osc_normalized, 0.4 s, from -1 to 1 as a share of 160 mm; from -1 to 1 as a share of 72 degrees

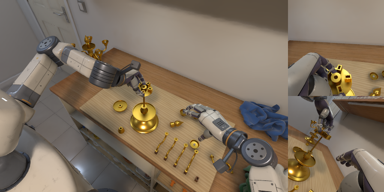R 498 -246 1090, 22 49 -84, 34 77 54, 96, tips 15 -12 123, 21 106 124, 4 106 125, -13 107 122, -28 104 102. L 506 -5 1132, 26 -42 -87, -87 -50 -2, 28, tips 13 -19 124, 15 -78 125, 6 -45 63, -10 -43 56, -22 -42 51. Base. Camera 131 -288 1603, 54 40 -74, 59 -81 -1

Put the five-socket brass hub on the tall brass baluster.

[0.000, 0.000, 0.000, 0.000, 0.000, 0.000, -1.00, 0.000, 0.000, 0.000, 0.000, 0.000, 0.000, 0.000, 0.000, 0.000, 0.000, 0.000, 0.000, 0.000, 0.000, 0.000, -0.007, -0.003, -0.060, 0.007, -0.001, 0.000, 0.75, 0.000, 0.000, 0.000, 0.000, 0.000, 0.000, 0.000, 0.000, 0.000, 0.000, 0.000, 0.000, 0.000, 0.000, 0.000, 0.000, 0.000, 0.000]
